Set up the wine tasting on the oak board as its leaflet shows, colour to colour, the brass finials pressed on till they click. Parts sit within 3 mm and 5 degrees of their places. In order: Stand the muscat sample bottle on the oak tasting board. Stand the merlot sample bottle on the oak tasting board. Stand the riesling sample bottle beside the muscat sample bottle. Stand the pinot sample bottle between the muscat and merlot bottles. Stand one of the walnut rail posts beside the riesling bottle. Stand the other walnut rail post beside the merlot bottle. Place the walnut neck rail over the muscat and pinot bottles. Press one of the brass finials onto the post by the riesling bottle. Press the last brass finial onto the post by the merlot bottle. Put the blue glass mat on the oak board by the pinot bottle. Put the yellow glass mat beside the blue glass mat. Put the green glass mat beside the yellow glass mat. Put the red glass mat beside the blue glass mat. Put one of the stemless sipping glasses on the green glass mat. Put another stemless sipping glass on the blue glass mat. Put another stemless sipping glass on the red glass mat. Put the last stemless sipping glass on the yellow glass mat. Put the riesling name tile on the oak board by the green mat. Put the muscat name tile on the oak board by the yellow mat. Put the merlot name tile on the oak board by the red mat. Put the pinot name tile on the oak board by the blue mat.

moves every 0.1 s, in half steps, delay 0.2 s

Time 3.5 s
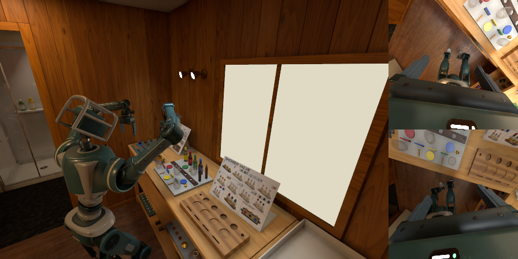C520 R460618517500600499591499459110e478577449 L376620550501600500591499459110e300579537

B489481579
B489481576
B490482572
B491484567
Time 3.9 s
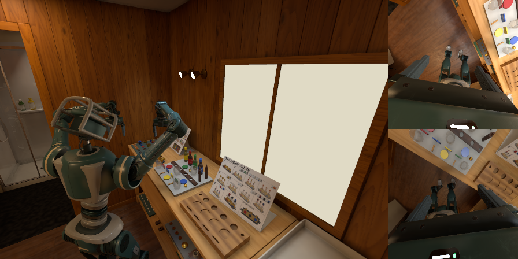C520 R446618531500600499598499482110e480577469 L357620543501600500598499482110e287579512

B491486562
B492487556
B493489549
B494491541
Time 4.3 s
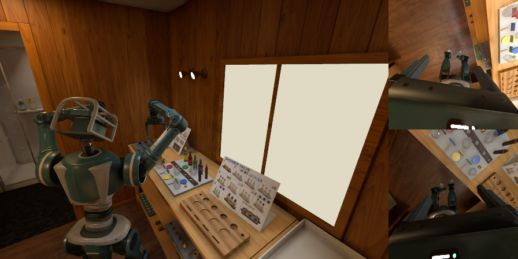C520 R433618540501600499600499502110e478577485 L343620533501600500600499502110e280579491

B495492532
B497494523
B498497514
hold
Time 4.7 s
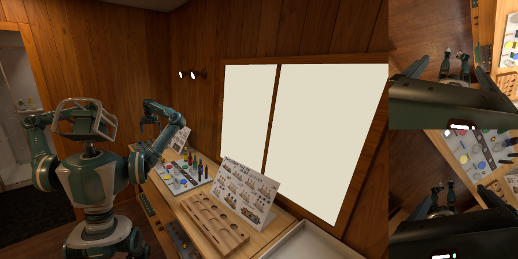C520 R424618543501600499599499514110e476577493 L336620527501600500599499514110e278579479

hold
hold
hold
hold
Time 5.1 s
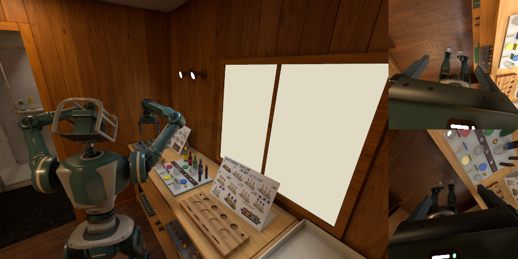C520 R423618544501600499599499515110e476577494 L335620526500600500599499516110e278579478

R491494505502502503500
R476480514505506513500
R454462524507512526500
R432440533511518540500e491508517
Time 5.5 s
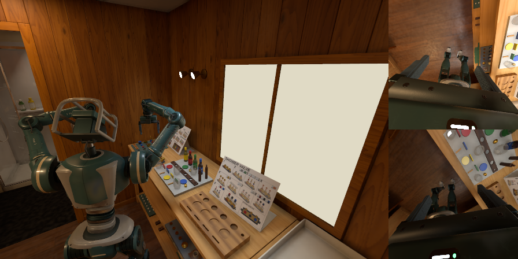C520 R421617545498600500599502514110e476577494 L335620526500600500599500516110e278579478

R417414539510522554500e490512524
R410388543506526565500e487512526
R409360546502530577500e485512527
R420336545496530587500e484516529
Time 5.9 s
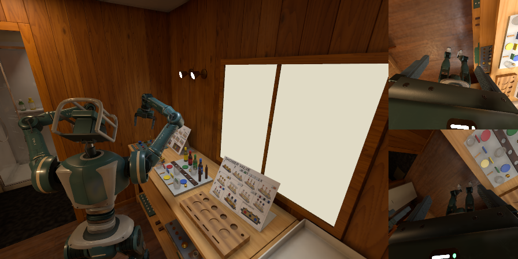C520 R406602552467594510594534501110e473579499 L335620526500600500599500516110e278579478

R441318542488528594500e484518529
R471308542479526599500e486520528
R504306544471522601500e486522528
R536320549466518599500e488524527
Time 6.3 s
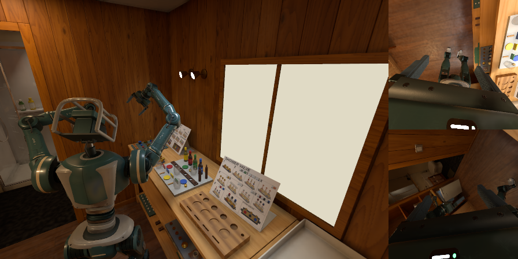C520 R391566562420556519553582480110e469582505 L335620526500600500599500516110e278578478

R563344552463512594500e490524524
R579372552464508584500e491522521
R584404547466504571500e495520519
R575432541472500557500e494518515
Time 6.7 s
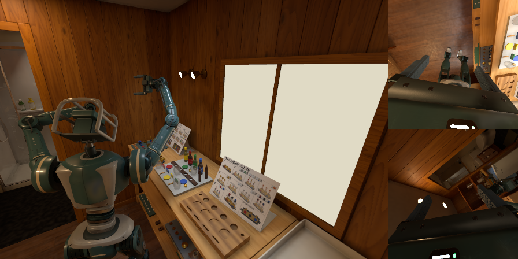C520 R400530572403497523486588454110e466586510 L335620526500600500599500516110e278579478

R557458532481500540500
R531480519489500522500
R513492507
hold
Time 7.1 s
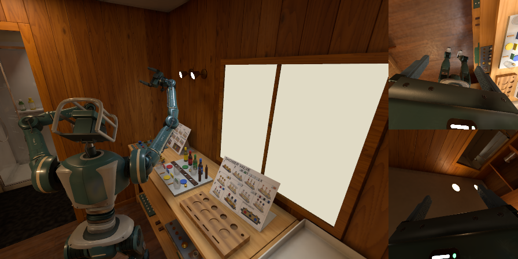C520 R414517580410466528456567440110e465589512 L335620526500600500599500516110e278579478

hold
hold
hold
R498496501501502502500
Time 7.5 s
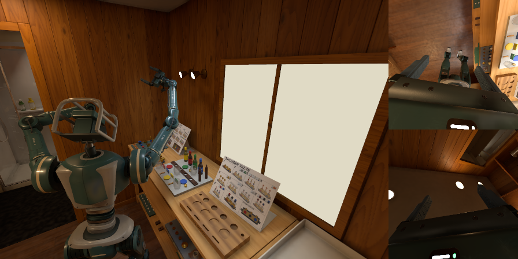C520 R415516581411465528455566440110e464589512 L335620526500600500599500516110e278579478

R495490503500502504500
R492480502498502508500
R488468502495504512500e483500507
R486458503495504516500e478500510
R485452506497506523500e476498511
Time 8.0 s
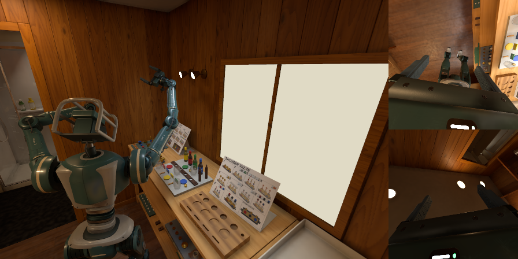C520 R414513581413461530451564440110e462588513 L335620526500600500599500516110e278579478

R487442505495506528500e472498511
R490436503493504533500e466498512
R499430503492504539500e463498511
R508430502492504543500e461500512
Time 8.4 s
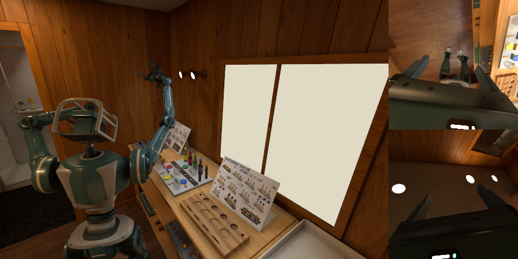C520 R411501582422448534439552440110e456588516 L335620526500600500599500516110e278579478

R517430502491502549500e457502513
R528436505489500554500e455502514
R542444509489498559500e452504513
R552456512489496563500e450506512
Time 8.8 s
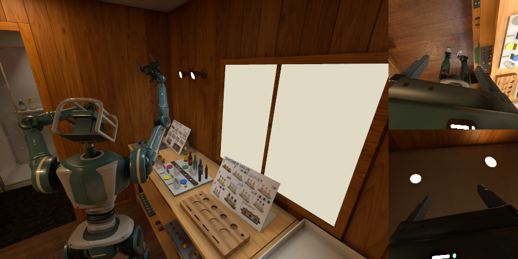C520 R413486582444427540425524439110e447588518 L335620526500600500599500516110e278579478

R563472518489496566500e449510510
R568490524488496569500e448510509
R574510530488494569500e448512509
R574530534488496569500e448514506
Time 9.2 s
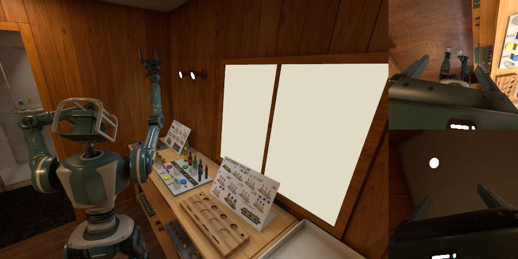C520 R425478585482413545425482437110e436589520 L335620526500600500599500516110e278579478

R572548538488496569500e450514505
R565564539489498566500e452514504
R558576539490500560500e454514503
R547584536490502556500e457514501
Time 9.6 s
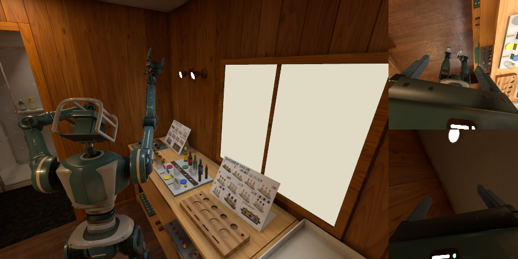C520 R441485593525419553447443437110e425592521 L335620526500600500599500516110e278579478

R537588534490502551500e461514499
R529584527490504544500e465512499
R520580523492506539500e470510496
R513574520493506533500e475508496
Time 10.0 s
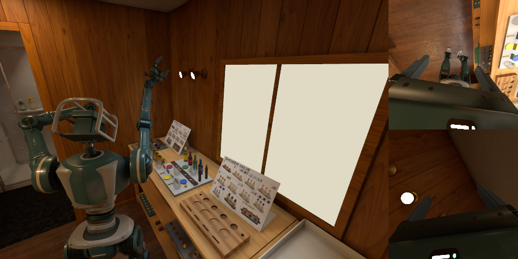C520 R451503601555439558474422443110e417595522 L335620526500600500599500516110e278578478

R508562514494504526500e480508497
R507548508495504519500e485506497
R505532504496504514500e492502498
R502516503498502508500e495500496
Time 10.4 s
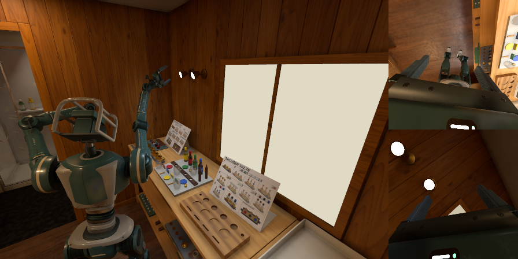C520 R454518604569456558491416447110e412597521 L335620526500600500599500516110e278579478

R501506502e497500499
hold
hold
hold
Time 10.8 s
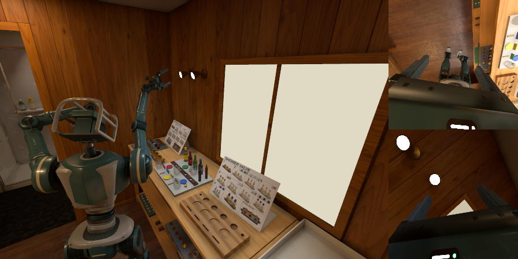C520 R454521605571460558494415448110e411597521 L335620526500600500599500515110e278578478

R503502501
R512508500501500506500
R527520499503500517500
R542532497504500528500
R557546496506500536500e501494497
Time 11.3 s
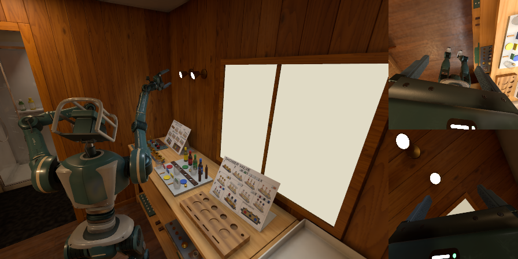C520 R457523605574464557499415447110e412597521 L335620526500600500599500516110e278578478

R567562497506500544500e499494494
R571582497507502553500e501494497
R573600496509504561500e503494498
R569620496507508567500e506494499
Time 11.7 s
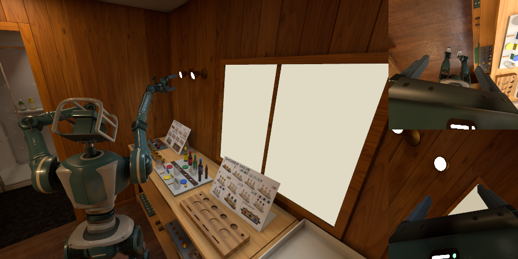C520 R471537604582486555526422443110e412596521 L335620526500600500599500515110e278579478

R559638495506510572500e503492496
R546652493503512576500e503490496
R526662490502516577500e503492498
R507668487497518577500e503492498
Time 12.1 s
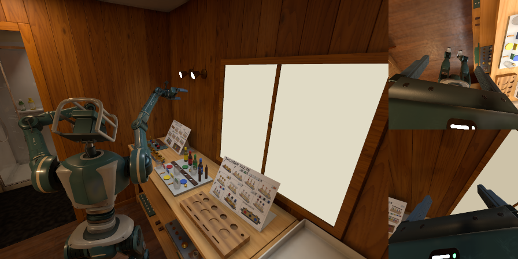C520 R484566603582528550557449436110e412595520 L335620526500600500599500516110e278579478

R487668484493520575500e503492498
R468660479489522570500e506492499
R450652475485522568500e506494499
R438638471482520563500e503494496
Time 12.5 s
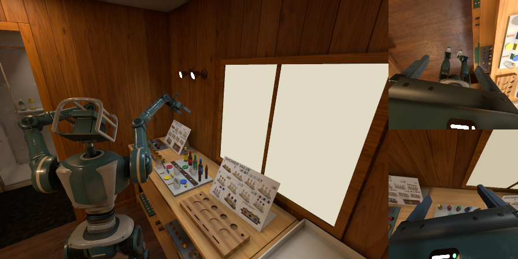C520 R482603599561570537566482427110e413594520 L335620526500600500599500516110e278579478

R431620467481520556500e501494497
R429602466479518548500e501494497
R431584467479514541500e502496499
R437566469480512534500e501496497
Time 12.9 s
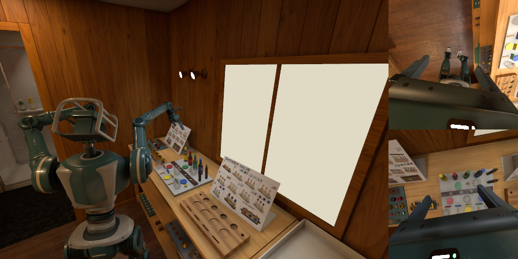C520 R468630593529594519558499419110e412593519 L335620526500600500599500515110e278578478

R447550475483510528500e504496500
R460536481487508518500e502498499
R474522487491504512500
R487508493
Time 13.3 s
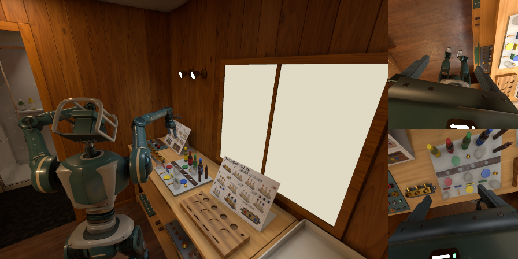C520 R456642587510599506551500414110e412592519 L335620526500600500599500516110e278579478

hold
hold
R501502502500500500460
R508510510505496497460
R516518521510492492460
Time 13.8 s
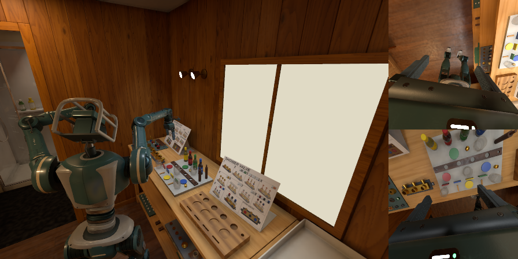C520 R455643586508600504551500414110e412592519 L335620526500600500599500516110e278579478

R528532537515488485460
R538544552519484480460
R542550559522480478461
R543548561524480477500e503528514
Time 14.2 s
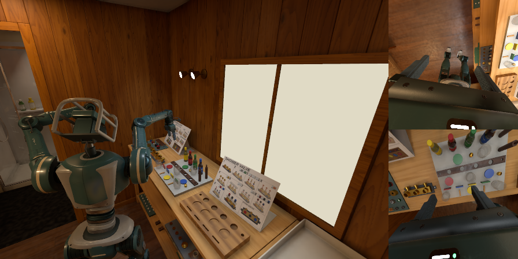C520 R459648592515598513557502418074e412597521 L335620526500600500599500516110e278579478

R543548561524480477500e507526512
R542548559524480477500
R542548559525480479500
R543548561525478479500
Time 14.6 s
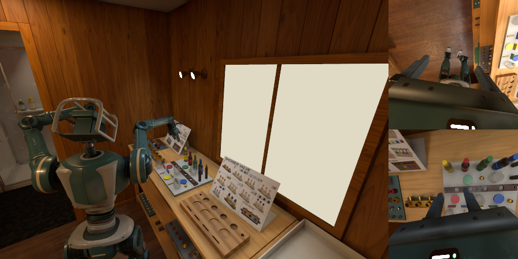C520 R468659605527591532570504428040e414603524 L335620526500600500599500515110e278578478

R541548562526478476500
R540548560526480476500
R538550559524480477500
R536552556523480480500
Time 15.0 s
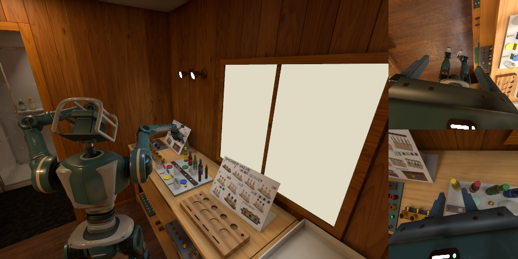C520 R477670618535578552581503441040e419613528 L335620526500600500599500516110e278578478

R528546542517486486500e543540511
R518536524510492490500e531528506
R506520510506496494500
hold
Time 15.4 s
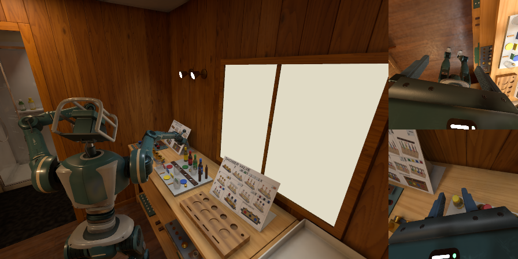C520 R484680628537566566587500451040e427621530 L335620526500600500599500516110e278579478

hold
hold
R499510503
R498522501
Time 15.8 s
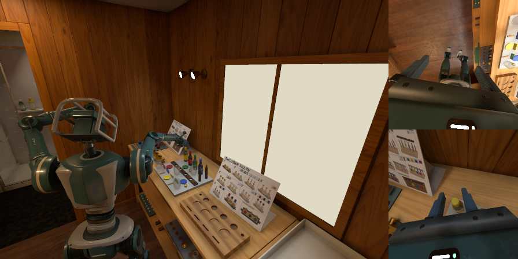C520 R485682628537564567588499452040e428622530 L335620526500600500599500516110e278579478

R498536501
R498542501
R500536500
R500524500
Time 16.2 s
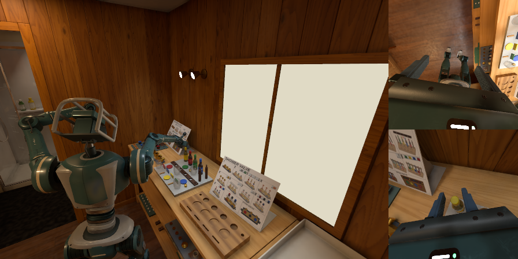C520 R484687629537564567588499452040e428627531 L335620526500600500599500516110e278579478

hold
hold
R500500500
hold
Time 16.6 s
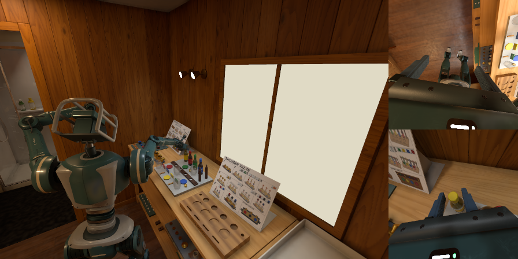C520 R484692629537564567588499452040e429629531 L335620526500600500599500516110e278579478

R500500500500500500460
hold
hold
R500500500
hold
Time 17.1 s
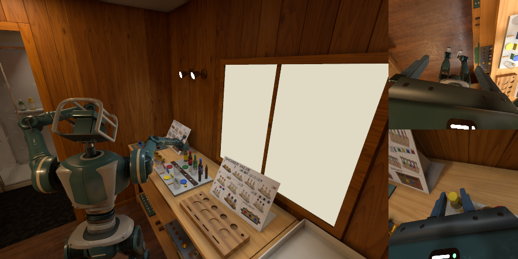C520 R484692629537564567588499452024e429629531 L335620526500600500599500516110e278579478

hold
R500498500
R500490500
R500480500
R500462500
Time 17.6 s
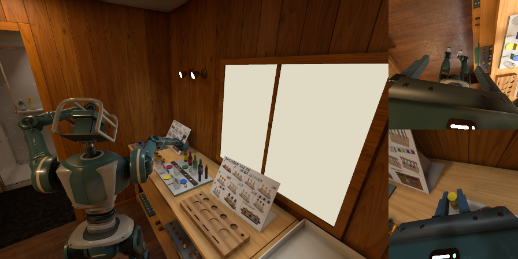C520 R485691629537564567588499452020e429629531 L335620526500600500599500516110e278579478

R500452500
R500454500
R500470500e499476498
R500484500
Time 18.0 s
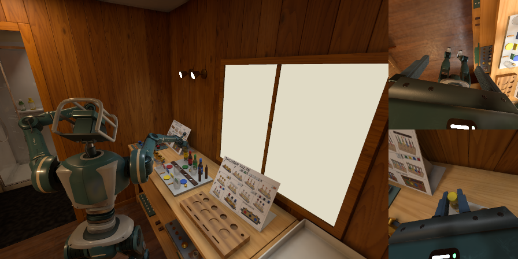C520 R485683629537564567588499452020e427623530 L335620526500600500599500516110e278579478

hold
hold
hold
R498482501
R500460500
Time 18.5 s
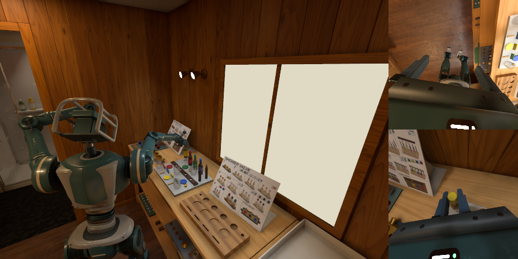C520 R485681629537564567588499452020e427621530 L335620526500600500599500516110e278579478

R499428498
R501406493
R497402474e478422480
R496412452
